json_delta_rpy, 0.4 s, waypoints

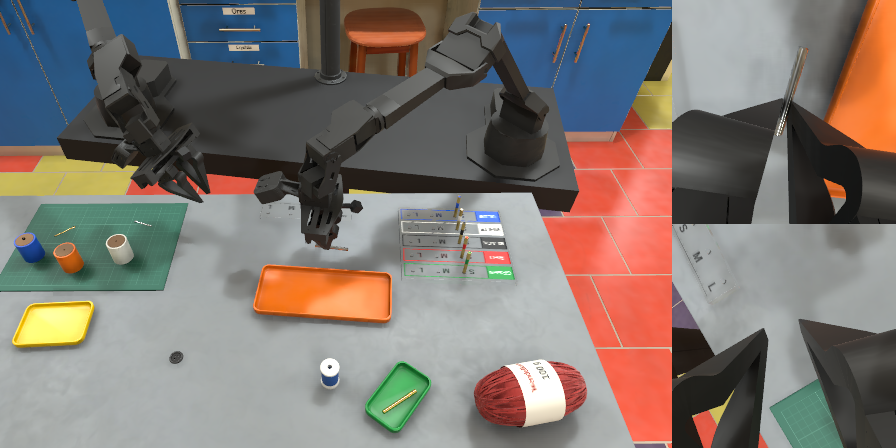R 424 -132 94, 8 50 -86, 98 -17 -1, 24. L 456 103 36, 1 -1 -100, 100 0 1, 5. Camera 1058 223 715, -69 -11 -72, -16 99 0

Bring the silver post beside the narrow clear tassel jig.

{"right": {"position": {"x": 0.0, "y": -0.1, "z": 0.0}}, "left": {"position": {"x": -31.2, "y": -64.2, "z": -10.9}, "rotation": {"roll": 0.1, "pitch": 0.4, "yaw": -9.0}, "grip": 0.00}}
